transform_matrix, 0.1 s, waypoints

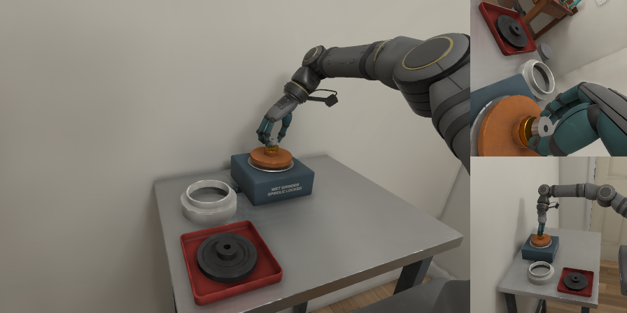R 590 -49 136, 19 3 -98, -19 98 0, 26, tips 12 19 105, 17 58 106, 4 58 106. Base. Camera 25 270 374, 85 -33 -41, -35 -94 2
matrix: -0.964 -0.187 0.189 0.590 -0.184 0.982 0.035 -0.049 -0.192 -0.001 -0.981 0.136; gripper: 0.026; thumb: 0.012 0.019 0.105; index: 0.017 0.058 0.106; middle: 0.004 0.058 0.106
base: 0.000 0.000 0.000

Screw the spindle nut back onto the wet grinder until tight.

matrix: -0.969 0.245 0.016 0.590 0.245 0.969 -0.007 -0.048 -0.017 -0.003 -1.000 0.137; gripper: 0.008; thumb: 0.014 0.036 0.100; index: 0.017 0.048 0.103; middle: 0.004 0.054 0.103
